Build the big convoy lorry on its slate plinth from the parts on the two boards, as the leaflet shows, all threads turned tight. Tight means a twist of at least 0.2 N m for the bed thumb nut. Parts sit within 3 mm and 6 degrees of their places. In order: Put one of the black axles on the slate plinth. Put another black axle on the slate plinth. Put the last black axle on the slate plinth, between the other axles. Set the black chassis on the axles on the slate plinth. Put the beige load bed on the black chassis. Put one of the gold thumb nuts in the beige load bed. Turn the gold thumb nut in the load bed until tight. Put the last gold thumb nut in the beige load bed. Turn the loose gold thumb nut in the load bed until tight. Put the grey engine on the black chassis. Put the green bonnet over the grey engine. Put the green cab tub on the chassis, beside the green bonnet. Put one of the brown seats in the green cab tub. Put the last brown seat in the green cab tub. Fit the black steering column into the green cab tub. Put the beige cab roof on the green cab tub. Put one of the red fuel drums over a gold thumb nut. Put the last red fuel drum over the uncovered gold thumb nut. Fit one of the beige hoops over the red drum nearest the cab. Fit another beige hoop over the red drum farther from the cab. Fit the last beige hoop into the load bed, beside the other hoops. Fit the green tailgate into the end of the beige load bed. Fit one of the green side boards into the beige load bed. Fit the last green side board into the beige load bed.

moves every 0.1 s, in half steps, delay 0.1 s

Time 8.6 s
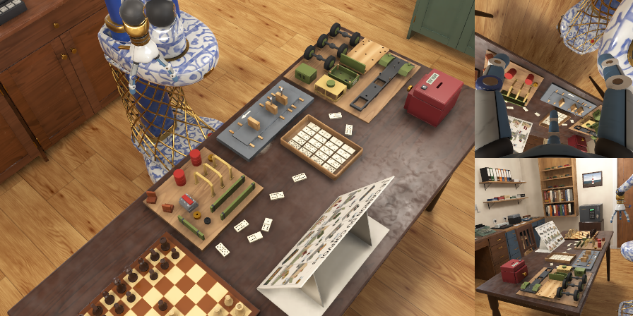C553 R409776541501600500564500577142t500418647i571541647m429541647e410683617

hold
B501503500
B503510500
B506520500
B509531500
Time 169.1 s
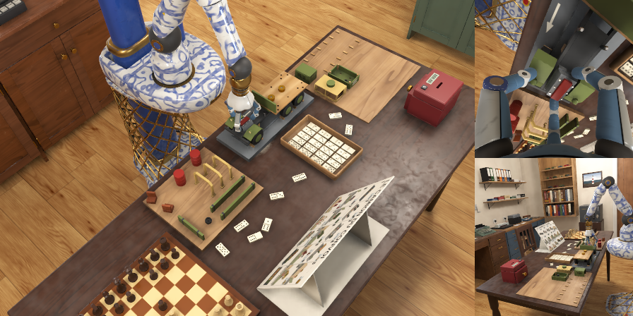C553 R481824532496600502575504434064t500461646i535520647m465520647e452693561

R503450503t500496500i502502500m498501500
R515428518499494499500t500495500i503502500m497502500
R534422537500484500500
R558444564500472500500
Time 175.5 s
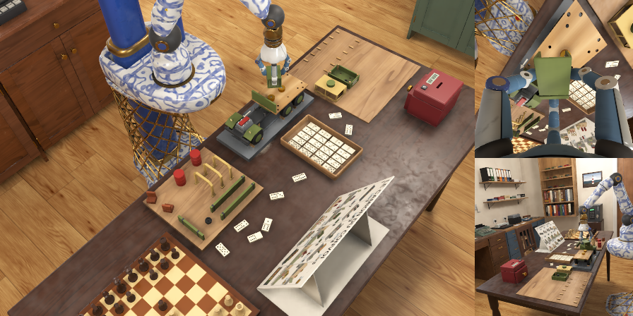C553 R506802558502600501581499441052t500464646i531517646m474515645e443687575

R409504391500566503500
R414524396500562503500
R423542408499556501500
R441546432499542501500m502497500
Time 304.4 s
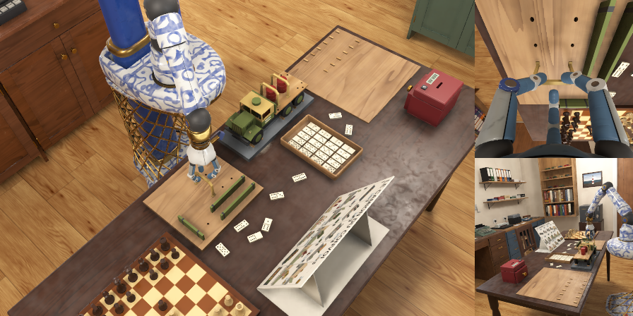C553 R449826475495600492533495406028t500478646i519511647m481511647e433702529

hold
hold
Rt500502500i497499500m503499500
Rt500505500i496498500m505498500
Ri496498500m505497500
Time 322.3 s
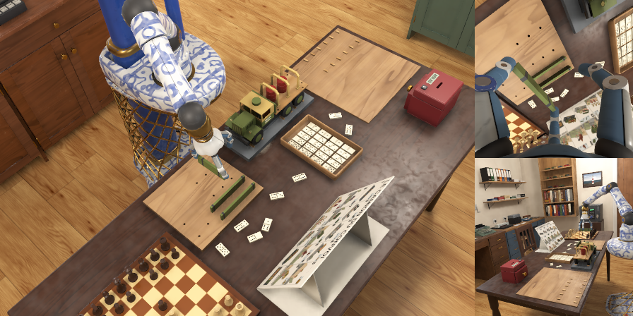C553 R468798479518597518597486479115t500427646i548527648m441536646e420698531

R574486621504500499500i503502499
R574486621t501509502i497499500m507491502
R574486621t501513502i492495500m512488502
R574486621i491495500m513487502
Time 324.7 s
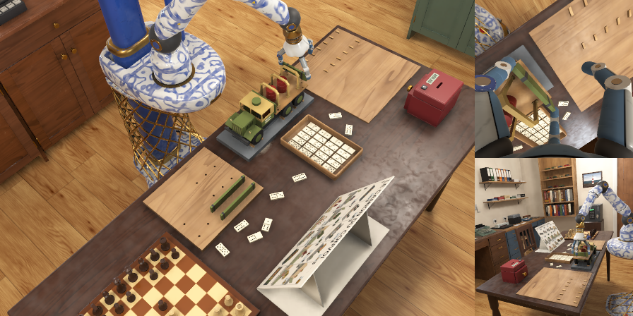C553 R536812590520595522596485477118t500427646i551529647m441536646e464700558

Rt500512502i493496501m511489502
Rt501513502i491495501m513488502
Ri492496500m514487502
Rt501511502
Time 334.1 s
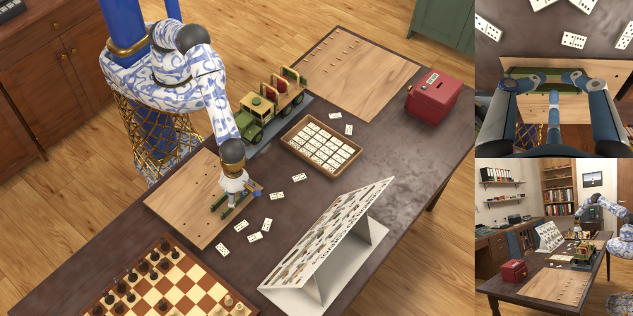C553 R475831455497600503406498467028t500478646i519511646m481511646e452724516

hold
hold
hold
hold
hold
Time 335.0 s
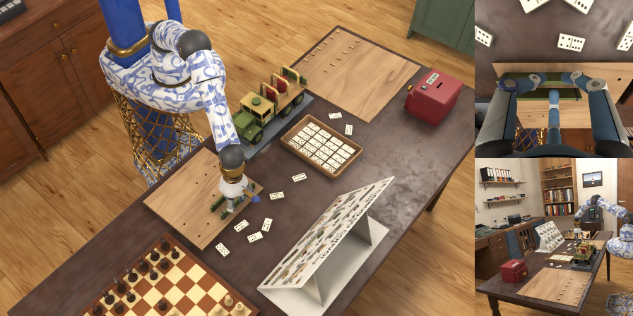C553 R475836454497600503406498467028t500478646i519511646m481511646e453727515

R500516500
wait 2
Rt500502500i498499500m501499500
Rt500504500i496498500m503498500
Rt500504500
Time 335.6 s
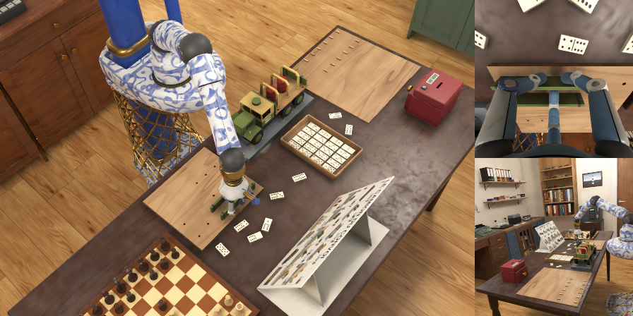C553 R475838454497600503406498467027t500479646i519511646m481511646e453728514

Rt500504500i496498500m503498500
Rt500504500i496498500m504498500
Rt500504500i496498500
Rt500504500i496498500m504498500
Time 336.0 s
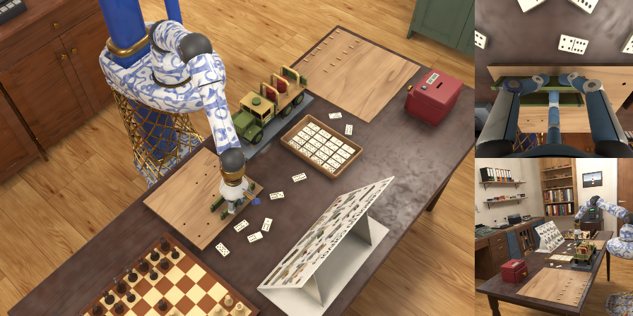C553 R475838454497600503406498467017t500484646i514508647m485509646e453728514

Rt500504500i496497500m504498500
Rt500504500i496497500m501499500
Rt500505500i499500500m499500500
Rt500505500
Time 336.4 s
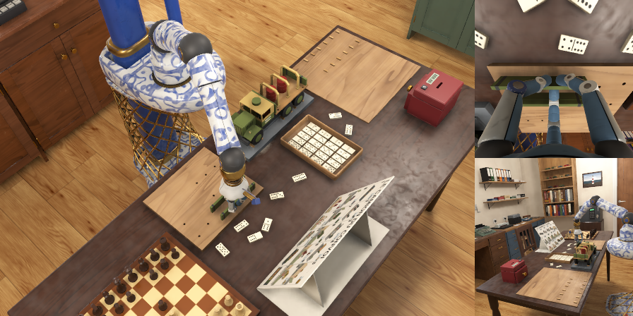C553 R475838454497600503406498467010t500488647i510505647m487508647e453728514

Rt500505500i501501500
Rt500506500
Rt500503498i496497498m505497498
Rt500507495i489494494m512493494
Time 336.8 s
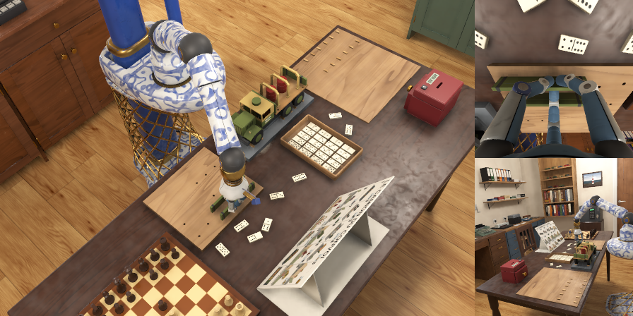C553 R475838454497600503406498467009t500493648i511506647m485509647e453728514

Rt500511492i484491490m518490490
Ri486492491m517490490
hold
hold
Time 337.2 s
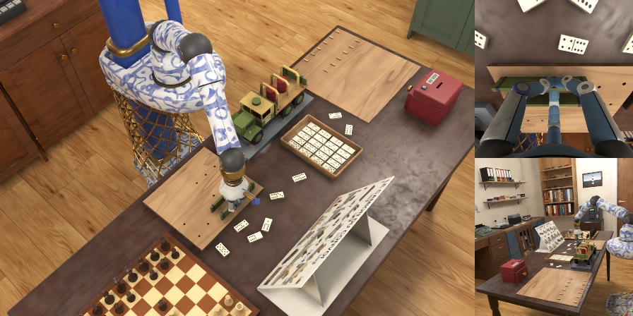C553 R475838454497600503406498467003t500494646i506503644m487508646e453728514

R500482500m516490490
R500462500
R499434501
R501412504
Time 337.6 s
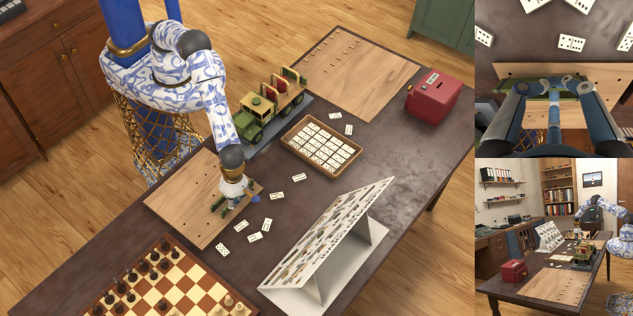C553 R475831454497600503406498467003t500493646i506503644m487508646e452723517

R513400527
R528404554e491434554
R545432585
R555464606501502501500
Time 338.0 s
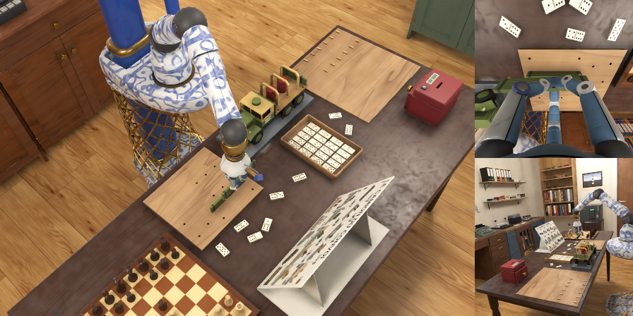C553 R480812465497600502406498467003t500493646i506503644m487508646e451710528

R563484618503502503500
R563488621
R562488619
R562486619
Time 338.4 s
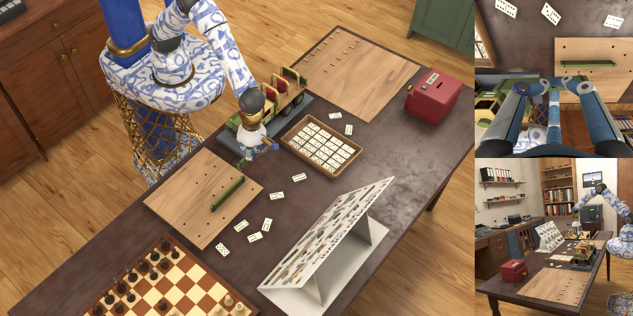C553 R493809490496600503405497468003t500493646i506503644m487508646e455702542

R562486619504502501500m515489491
R562488619
R560488618
R562488619501500501500
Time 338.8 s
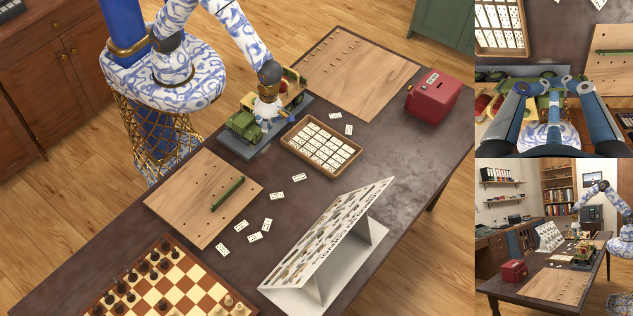C553 R506806515495600504405497468003t500493646i506503644m487508646e457697554

R560488618
R562488616
R560488612503502500500e515500533
R555492604
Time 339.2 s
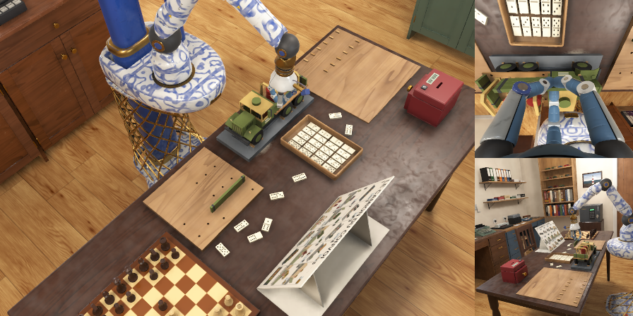C553 R519804540494600504405496469003t500493646i506503644m487508646e460696564

R539506577
R525520548503500500500
R511516523
R503506506
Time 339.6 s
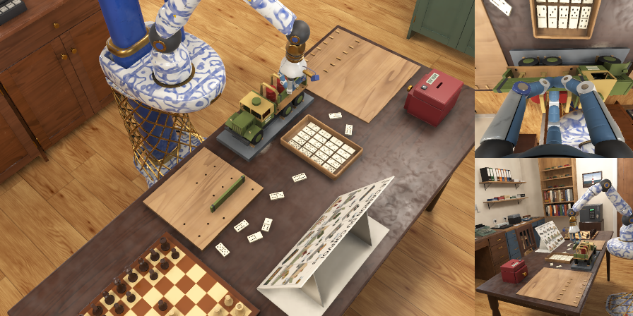C553 R525806551494600506405496469003t500493646i506503644m487508646e463698567

hold
R499500499
hold
hold
hold
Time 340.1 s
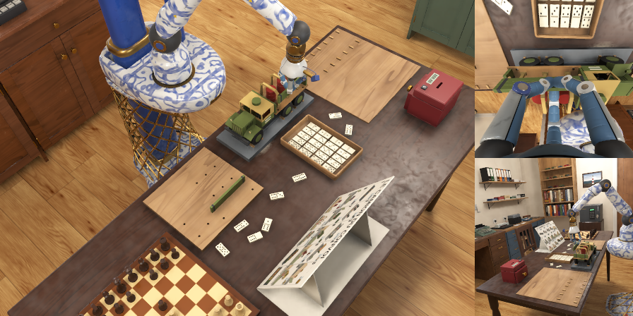C553 R525806552494600506405496469003t500493646i506503644m487508646e464698567

Rm515488491
hold
hold
R499500501
R499502504499502499500
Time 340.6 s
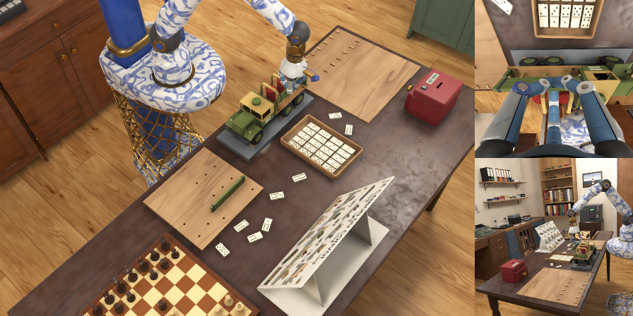C553 R525806552494600506405496469003t500493646i506503644m487508646e464698567

R496502507
R494502508497502500500
R494502508497502500500
R496502507497502497500
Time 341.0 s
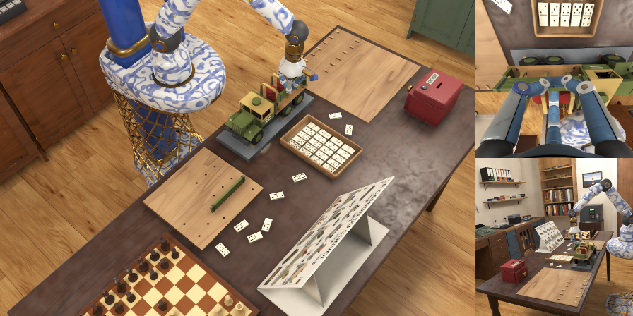C553 R524807553495600505404496471003t500493646i506503644m487508646e463697568

R497502506
hold
R500504500
R499508499
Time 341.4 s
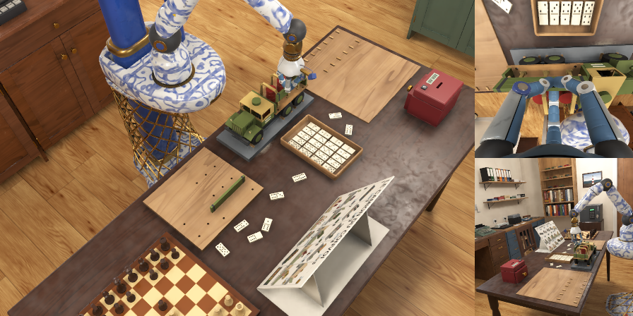C553 R523808554496600504404497471003t500493646i506503644m487508646e463697569

R499510499
R499510499
R499510499
R499510499
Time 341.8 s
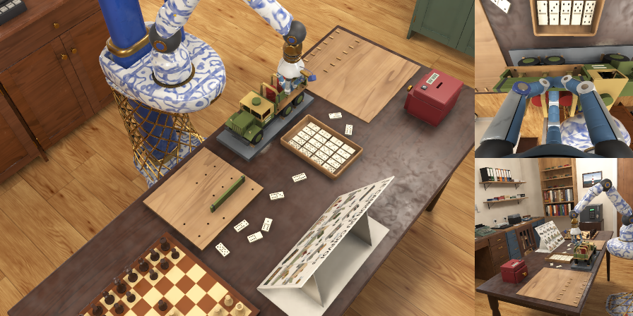C553 R523810554496600504404497471003t500493646i506503644m487508646e464697568

R499510499
R500510500
R500512500
R501512501
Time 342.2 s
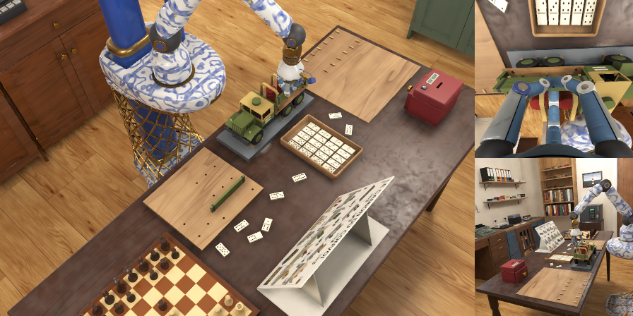C553 R523812554496600504404497471003t500493646i506503644m487508646e465698568

R501510501
R501510501
R500510500
R500510500
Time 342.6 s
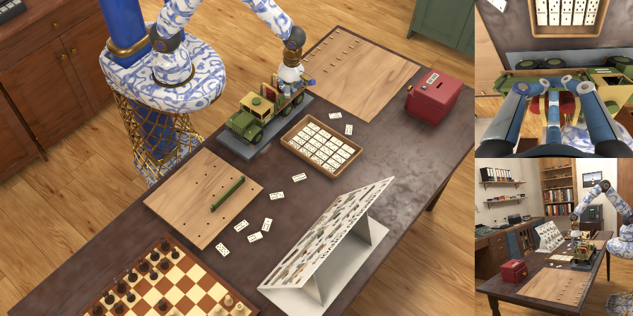C553 R523815554496600504404497471003t500493646i506503644m487508646e466699568

R500510500
R500510500
R500508500
R500504500
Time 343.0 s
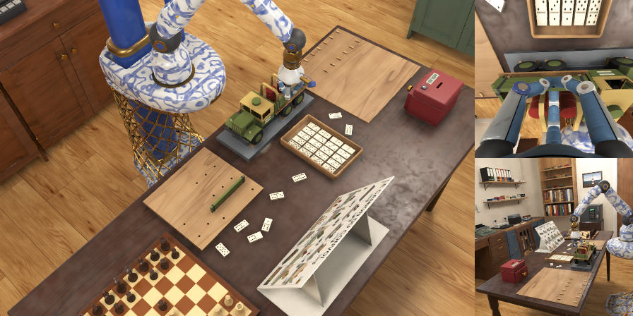C553 R523817554496600504404497472003t500493646i506503644m487508646e467700568

R499504501
R500508500t501511494m515487490
R500510500
R500510500
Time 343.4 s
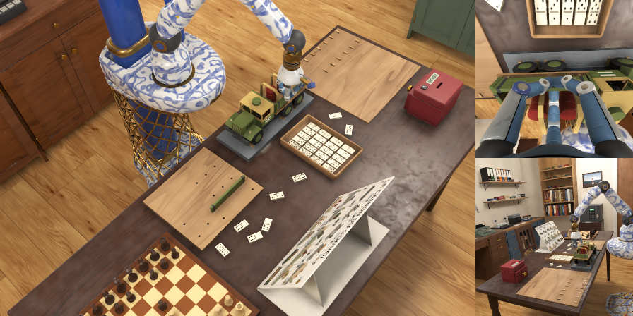C553 R523818554496600504404497472003t500493646i506503644m487507646e468701567

R500508500
hold
hold
R500500500
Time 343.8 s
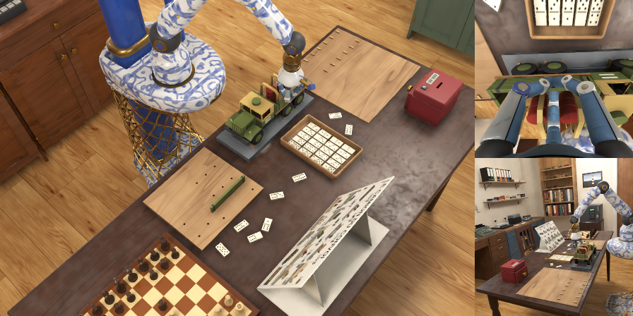C553 R523819554496600504404497472003t500493646i506503644m487507646e469701567

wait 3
R500500500
hold
hold
Rt500510494
Ri488495492
Rt500504497i494498496m508493495
Rt500499500i501501500m501500500
Rt500498500i502502500m499501500
Rt500497500i502503500m499501500
Rt500497500i502502500m498501500
Rt500497500i502502500
